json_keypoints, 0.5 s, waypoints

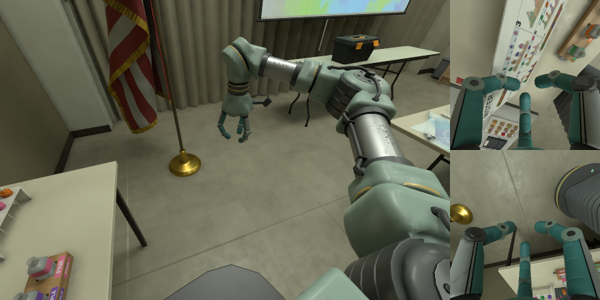R 532 -351 284, 0 0 -100, -54 84 0, 35, tips 0 -26 146, 22 13 146, -22 13 146. L 228 529 305, 0 0 -100, 73 -68 0, 23, tips 0 25 133, 15 -9 132, -15 -9 133. Base. Camera 97 -43 661, 66 -40 -64, -52 -86 0
{"right": {"points": [532.2, -350.8, 404.0, 547.1, -374.7, 284.1, 517.3, -328.0, 283.9], "thumb": [0.0, -26.2, 146.1], "index": [22.3, 12.9, 146.3], "middle": [-21.9, 12.6, 146.0]}, "left": {"points": [228.3, 529.3, 425.1, 244.0, 514.4, 305.1, 212.5, 543.8, 305.0], "thumb": [0.0, 24.6, 132.9], "index": [14.5, -8.5, 132.5], "middle": [-15.0, -8.5, 132.6]}, "base": [0.0, 0.0, 0.000]}

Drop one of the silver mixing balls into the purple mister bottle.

{"right": {"points": [532.1, -351.0, 404.0, 547.0, -374.8, 284.1, 517.2, -328.0, 283.9], "index": [23.0, 13.3, 146.3], "middle": [-22.6, 13.0, 146.0]}, "left": {"points": [94.4, 636.5, 405.5, 106.7, 625.0, 285.4, 81.4, 648.0, 285.5], "thumb": [0.0, 17.7, 131.4], "index": [11.1, -6.4, 130.4], "middle": [-10.9, -6.0, 130.5]}, "base": [0.1, -0.2, 0.000]}
